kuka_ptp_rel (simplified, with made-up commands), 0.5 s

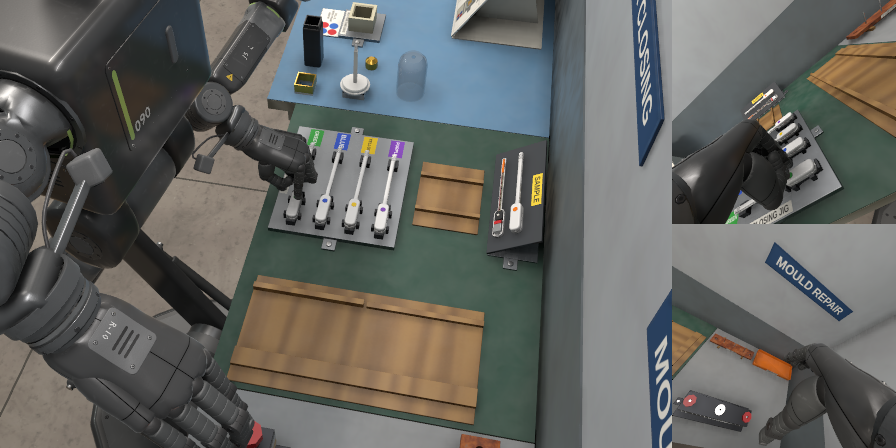R joints 40 111 -9 125 105 -74 31, 310 -383 494, 0 0 -100, 100 0 0, 96, tips 15 -12 123, 21 106 124, 4 106 125, -13 107 122, -28 104 102. L joints 11 53 -101 133 -47 -95 108, 161 190 48, 24 4 -97, -96 -16 -24, 0, tips 21 -44 80, 18 -47 124, 6 -44 74, -10 -40 66, -22 -39 60. Torso joints 379. Base. Camera 532 -590 1102, -22 56 -80, 93 36 0

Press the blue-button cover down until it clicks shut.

R: PTP_REL {A1 0.40, A2 0.08, A3 -0.27, A4 0.11, A5 0.09, A6 -0.02, A7 -0.02}
L: PTP_REL {A1 4.89, A2 0.96, A3 2.41, A4 -2.14, A5 6.25, A6 4.55, A7 0.30}
